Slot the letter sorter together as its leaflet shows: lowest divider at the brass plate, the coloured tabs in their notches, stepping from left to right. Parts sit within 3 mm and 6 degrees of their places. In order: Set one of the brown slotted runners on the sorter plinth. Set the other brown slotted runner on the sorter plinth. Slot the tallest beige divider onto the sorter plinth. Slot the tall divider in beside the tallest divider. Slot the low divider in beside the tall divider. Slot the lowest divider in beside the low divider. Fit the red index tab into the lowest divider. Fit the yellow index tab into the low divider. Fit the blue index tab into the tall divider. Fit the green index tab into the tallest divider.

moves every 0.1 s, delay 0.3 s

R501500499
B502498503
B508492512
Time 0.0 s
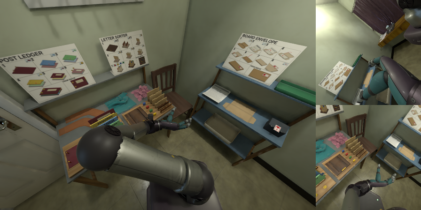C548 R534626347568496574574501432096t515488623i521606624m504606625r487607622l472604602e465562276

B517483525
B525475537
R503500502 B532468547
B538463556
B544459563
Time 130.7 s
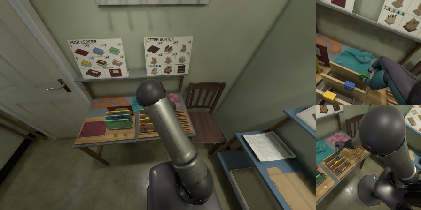C548 R494670397464592512493484598001t515535625i516559626m506544565r490543557l478541552e493558318

R502500499
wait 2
Rt501505499i501495499
Rt500501500i500499500
Rt500498500i500502500
Rt500496500i500504500
R501499500t499491499i499509499m500500502r500499502l500500501
Rt499490499i499510499m500499505
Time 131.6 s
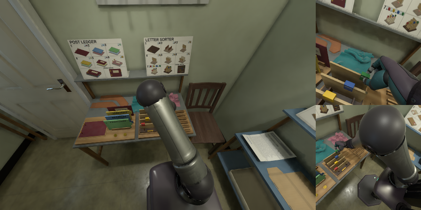C548 R495671397464592512493484598003t516534625i516560626m506544565r490543557l478541552e493558318

Rm500500504r500497504l501497503
R501499499t500497500i500503500m500501504r500497504l501497504
Rm500501504
Ri500499500m500500502r500500502
Rm500500502r500500502l500500501
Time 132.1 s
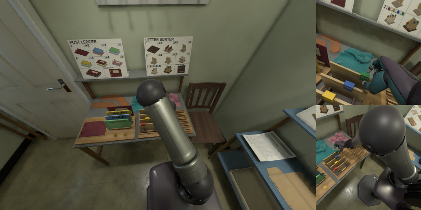C548 R495671398464592512493484598018t515524624i515571625m506544569r490540561l479539555e493558318

R501498499m500500502
R501494499r500500502l500501501
R501486499
R501476499m500500501r500501501l500501501
R501467499r500501501l500501501
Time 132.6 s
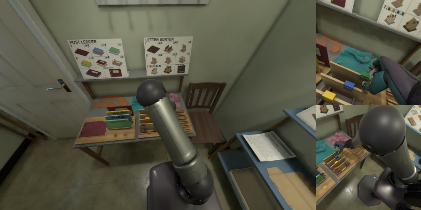C548 R495670397464592512493484598018t515524624i515570625m506544573r490539564l479538558e493558317

R505464494501500500500e514475478
R511467483502500500500
R519474470504500500500
R524483460505499500500
R529489454505499500500
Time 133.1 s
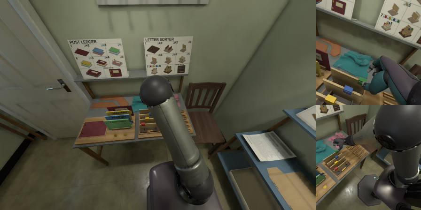C548 R496659396464592513493483598018t515524624i515570625m507544574r490540566l478539559e498549310

R530493452506499500500e511486482
R531494451506499501500e511487483
R530494450506499501500e512489485
R528494454505499501500e514489488
R524495461504500500500
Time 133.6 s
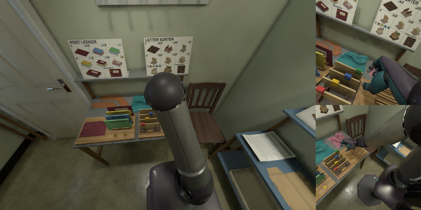C548 R506653378464591520492475597018t515524624i515570625m507544574r490540566l478539559e503542301

R518497471503500500500
R511498483
hold
hold
hold
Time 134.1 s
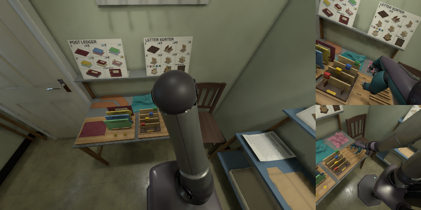C548 R515651364464590526492469595018t515524624i515570625m507544574r490540566l478539559e507538297

hold
hold
hold
hold
hold
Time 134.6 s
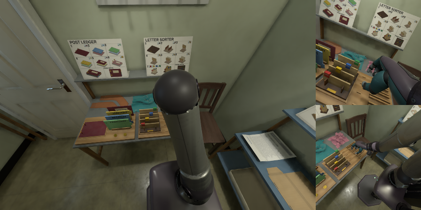C548 R515651363464590526491470595018t515524624i515570625m507544574r490540566l478539559e508538297

hold
hold
hold
